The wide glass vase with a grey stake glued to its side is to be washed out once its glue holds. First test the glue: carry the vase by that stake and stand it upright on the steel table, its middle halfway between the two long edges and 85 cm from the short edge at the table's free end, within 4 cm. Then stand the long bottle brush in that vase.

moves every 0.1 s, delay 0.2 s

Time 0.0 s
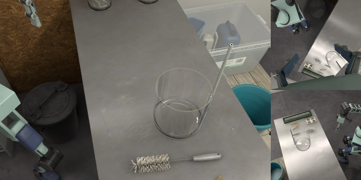C551 R442611413500600500552500586138e368586397

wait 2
R500501500e498496499
Re495492499
Re493488499
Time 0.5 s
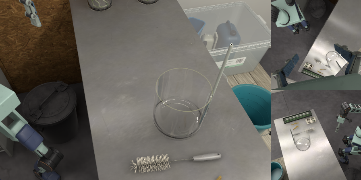C551 R442611413500600500552500586138e368586397

Re492486498
Re491483498
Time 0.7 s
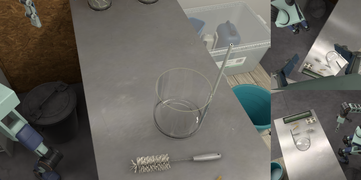C551 R442612413500600500552500586138e367583397

Re491481498
Re491479498
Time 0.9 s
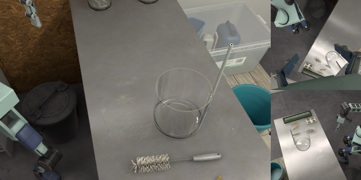C551 R442612413500600500552500586138e365580396

Re490478498
Re491478498
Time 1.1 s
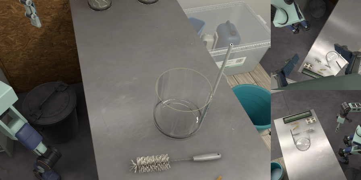C551 R442612413500600500552500586138e363575396

Re492478498
Re493478498
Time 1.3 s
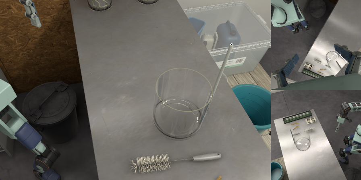C551 R442612413500600500552500586138e361570395

Re493478498
Re494478499
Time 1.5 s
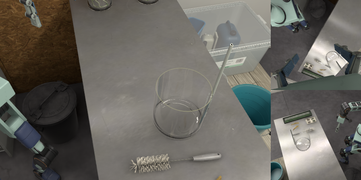C551 R442612413500600500552500586138e360566395

Re495479499
Re495480499
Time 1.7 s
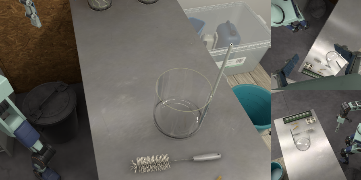C551 R442612413500600500552500586138e359561395

Re496484499
R500499500e497487499
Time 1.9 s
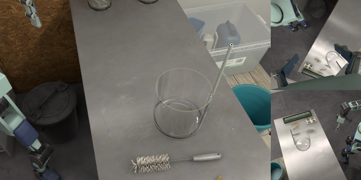C551 R442612413500600500552500586138e358556395

Re498490500
hold
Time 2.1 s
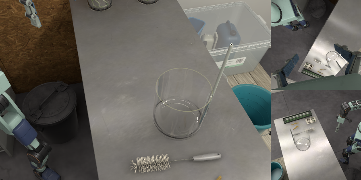C551 R442612413500600500551500586138e357553395

Re499496500
hold
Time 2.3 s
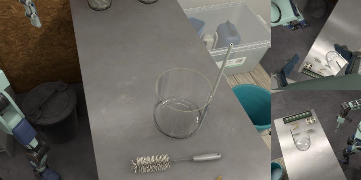C551 R442611413500600500552500586138e357552395

hold
hold
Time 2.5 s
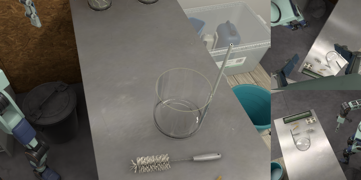C551 R442611413500600500552500586138e357551395

hold
R510504499499499497500
R521510497499497495500
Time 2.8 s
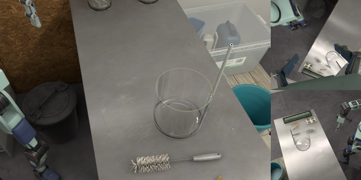C551 R442611413500600500552500586138e357551395

R533516496498495492500
R542520494497494489460
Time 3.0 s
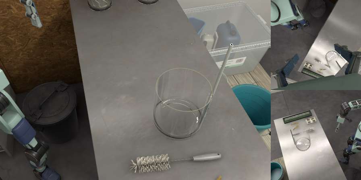C551 R445613412503600499550499586138e359552395

R545521494497494488460
R547521494497494487460
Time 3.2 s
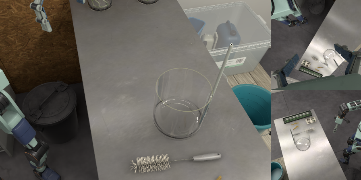C551 R453616411509600498547498588138e362552396

R547522494497493487460
R546522493497493487460
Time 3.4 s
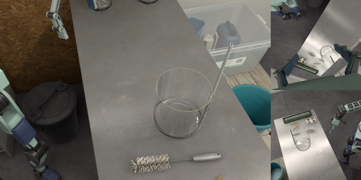C551 R463621410518598496542496591128e366553396

R547522493497493487460
R547521494498494487471
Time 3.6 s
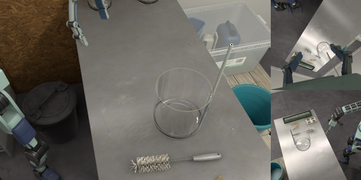C551 R473626409526596495537495593101e370554397

R546520494498494487500
R546521494497493486500
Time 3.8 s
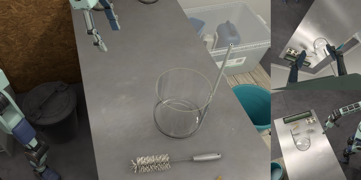C551 R483631407535594495532494595072e374556397

R547521494497493486500
R547521494497493487500
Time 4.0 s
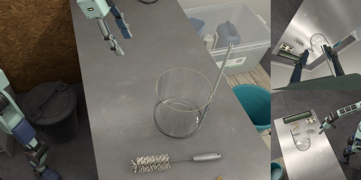C551 R493635406543590495527493596065e379558397

R547521494497494487500
R547521494497494487500
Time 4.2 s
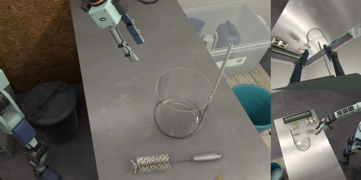C551 R503640405552585495521493598065e384561397

R546521494497493487500
R546521494497493487500
